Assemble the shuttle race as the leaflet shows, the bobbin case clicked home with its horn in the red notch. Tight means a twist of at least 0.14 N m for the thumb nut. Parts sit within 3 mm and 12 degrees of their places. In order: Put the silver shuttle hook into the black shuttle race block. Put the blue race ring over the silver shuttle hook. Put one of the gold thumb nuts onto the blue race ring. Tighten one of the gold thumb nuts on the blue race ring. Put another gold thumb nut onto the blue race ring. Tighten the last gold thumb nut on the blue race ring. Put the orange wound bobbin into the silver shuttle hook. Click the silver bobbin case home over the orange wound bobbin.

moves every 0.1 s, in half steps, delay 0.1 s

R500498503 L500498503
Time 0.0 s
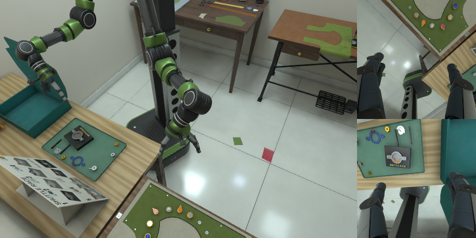C549 R338695465502599489416508553126t500425646i512574647m488574647e370638552 L497689373502599484401500486126t500575645i512426647m488426647e477641464

B501501503
B502504511
B504508522
B507513534
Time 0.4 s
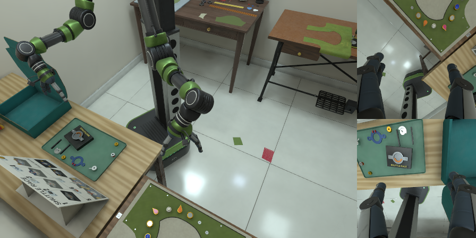C549 R341695461503599489414508551126t500425646i512574647m488574647e371638548 L502689374503599484401500483126t500575645i512426647m488426647e480641463

B509517545
B511520555
B512523564
B513526571
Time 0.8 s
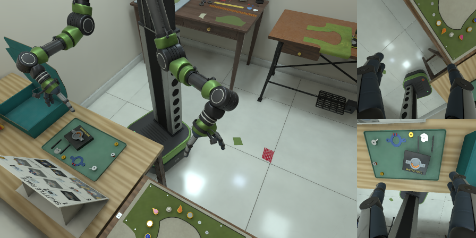C549 R358695437504599490408508537126t500425646i512574647m488574647e374638529 L530689375505599485405500469126t500575645i512426647m488426647e494641460

B514529577
B515530580
B515531583
B515531584
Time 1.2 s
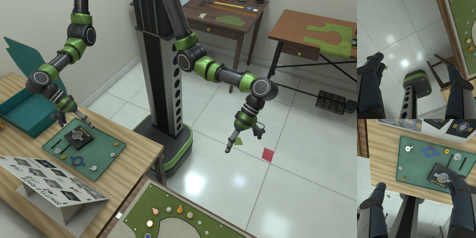C549 R389695408506599491402508516126t500425646i512574647m488574647e385638501 L571689386509599486414500448126t500575645i512426647m488426647e517641461

B515531584
B515530581
B514529576
B513526570
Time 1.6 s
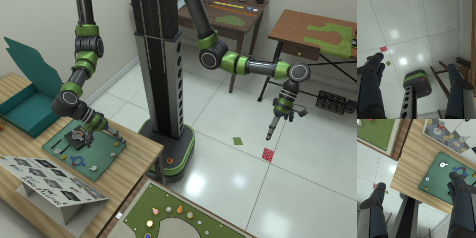C549 R428695385508599493401508493126t500425646i512574647m488574647e402638475 L609689405511599488429500430126t500575645i512426647m488426647e540641466

B512523563
B510520555
B509516545
B507512534
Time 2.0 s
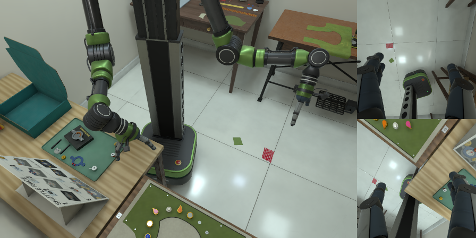C549 R457695376509599494403508477126t500425646i512574647m488574647e417638460 L633689425513599490441500419126t500575645i512426647m488426647e555641474

B505508523
B502504511
hold
hold
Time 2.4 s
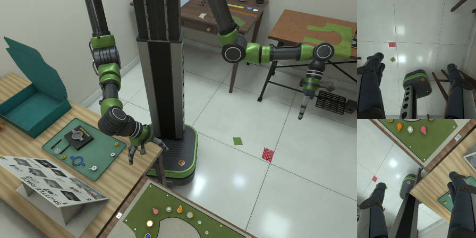C549 R465695374509599495404508473126t500425646i512574647m488574647e421638456 L639689430513599491444500417126t500575645i512426647m488426647e558641476

hold
hold
hold
R483498509499508502500t500502500i500498500m500498500
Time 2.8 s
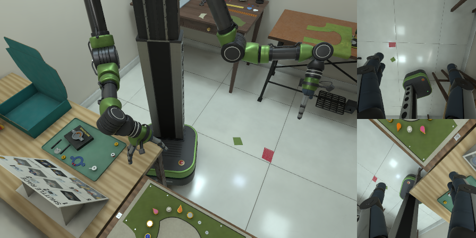C549 R464695374510599494404508473126t500425646i512574647m488574647e421638456 L638689430514599491444500417126t500575645i512426647m488426647e558641476

R458500517497516503500t500511500i500489500m500489500
R421508531495530506500t500512500i500488500m500488500
R393516540494540508500t500511500i500489500m500489500
R373526550490550510500t500510499i500490499m500490499
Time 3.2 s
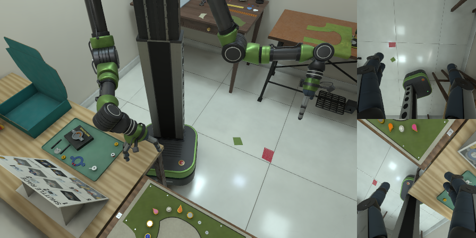C549 R455696377506599491401505486107t500437646i512562647m488562647e417643465 L639689430514599491444500417126t500575645i512426647m488426647e558641476

R361534552487556510500t500511500i500489500m500489500
R355540556485558509500t500511500i500489500m500489500
R354542555485560509500t500512500i500488500m500488500
R354542555484560507500t500511500i500489500m500489500
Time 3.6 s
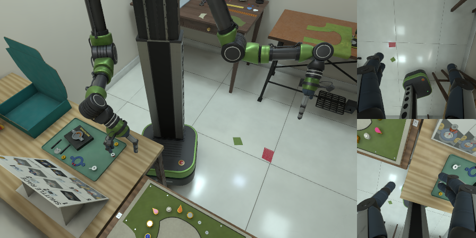C549 R431702386497599483402500519082t500449646i512549647m488549647e411649485 L638689430514599491444500417126t500575645i512426647m488426647e558641476

R355544556482558506500t500511500i500489500m500489500
R354544557481558505500t500503500i500497500m500497500
R353546556478558505500t500514498i500489499m500489499
R353546556476558504500t500501500i500499500m500499500
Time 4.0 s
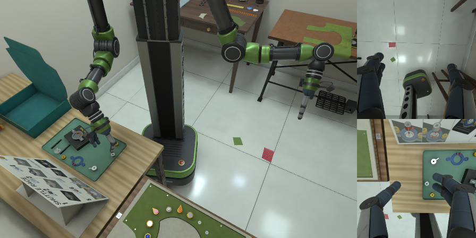C549 R406710395487596476414502551064t500459646i512540647m488540647e410650503 L638689430514599491444500417126t500575645i512426647m488426647e558641476

R354550555476556504500t500514498i500489499m500489499
R354550555476556501500t500498500i500501500m500501500
R354552555473554502500
R354554555472554500500t500495501i500503500m500503500
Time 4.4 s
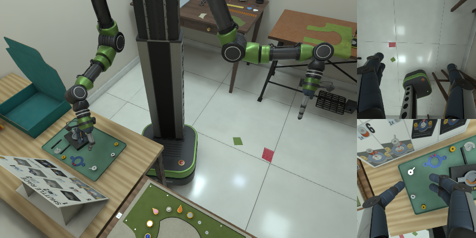C549 R381718404478592468435510575053t500465645i512535646m488535646e415649513 L639689430514599491444500417126t500575645i512426647m488426647e559641476

R354556555470554499500
R355556553470554496500
R357560554470552496500
R363560549470548496500
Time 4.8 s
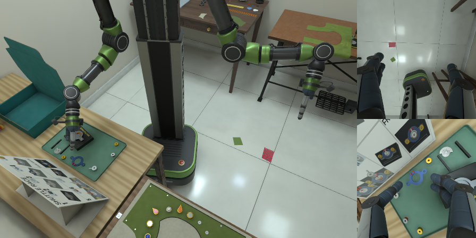C549 R357727413469587461461526588057t500462646i512537646m488537646e418649512 L639689430514599491444500417126t500575645i512426647m488426647e559641476

R374560545473542496500
R400554535478534498500
R429544525484524497500
R460528514490514500500
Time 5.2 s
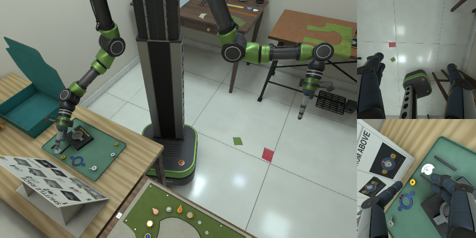C549 R339736419462582457481539590057t500462646i512537646m488537646e413650504 L638689430514599491444500417126t500575645i512426647m488426647e559641476

R481514508
hold
hold
hold
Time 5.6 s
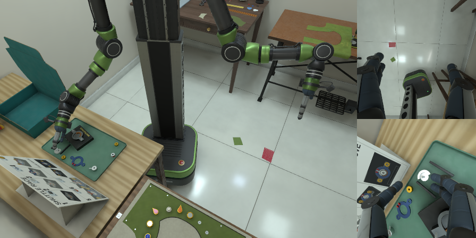C549 R337738420461581456483541590057t500462646i512537646m488537646e412650503 L638689430514599491444500417126t500575645i512426647m488426647e559641476

R505500507510500490500t500508500i500492500m500492500
R510502513523500480500t500512500i500488500m500488500
R512510517539500467500t500512500i500488500m500488500
R507520516549500458500t500511500i500489500m500489500
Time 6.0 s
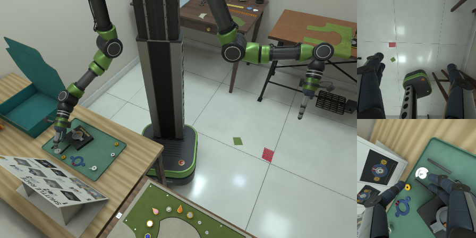C549 R339739422469588465486533593038t500472646i512528646m488528646e412650503 L638689430514599491444500417126t500575645i512426647m488426647e559641476

R482524493558500449500t500508498i500494499m500494499
R461526472561502446500t500503500i500498500m500498500
R458530466548502459500t500507498i500495499m500495499
R472536477530502475500t500516494i500488496m500488496
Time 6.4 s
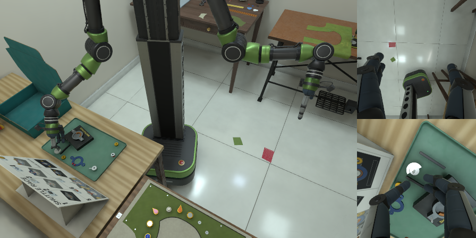C549 R336744419495600495491505600025t500479645i512522646m488522646e394648489 L639689430514599491444500417126t500575645i512426647m488426647e559641476

R489532494t500502500i500498500m500498500
Rt500495502i500502501m500502501
R502504504
hold
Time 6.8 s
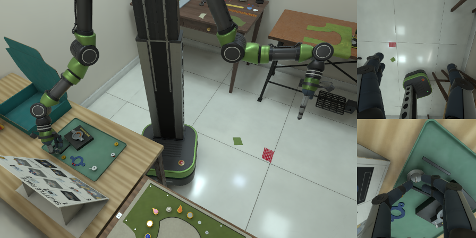C549 R334748419500600501492499600021t500481645i512519646m488519646e388646483 L638689430514599491444500417126t500575645i512426647m488426647e558641476

hold
hold
hold
hold
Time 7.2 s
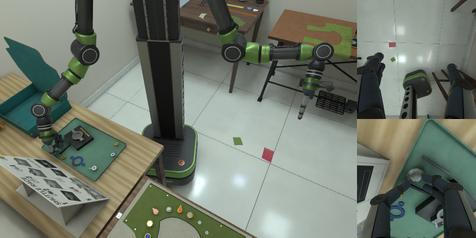C549 R335748418500600500492499600024t500479645i512520646m488520646e388646483 L638689430514599491444500417126t500575645i512426647m488426647e559641476

hold
hold
R499498504
hold
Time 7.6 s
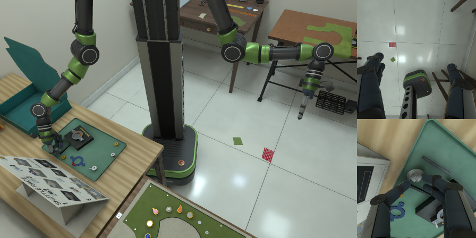C549 R335748419500600500492500600024t500479645i512520646m488520646e389646483 L638689430514599491444500417126t500575645i512426647m488426647e559641476

hold
R497500503
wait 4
R498500499t500504500i500497500m500497500
Rt500505500i500496500m500496500
